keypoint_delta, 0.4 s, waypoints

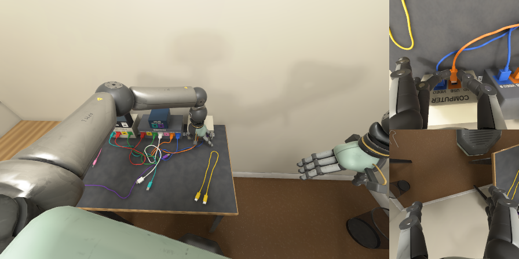R 413 430 194, 0 100 0, -97 0 26, 126, tips 0 -75 145, 23 74 147, 0 74 147, -23 74 147. L 11 647 507, -1 99 16, -98 -5 20, 9, tips 0 14 144, 23 -89 140, 0 -13 146, -23 -78 145. Base. Camera 706, 0 75 67, 100 0 0

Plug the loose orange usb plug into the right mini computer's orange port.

R500500500i500500500m500500500r500500500 L508500505494500495475501500t500484493i500500500m500523489r500500500 B500500500
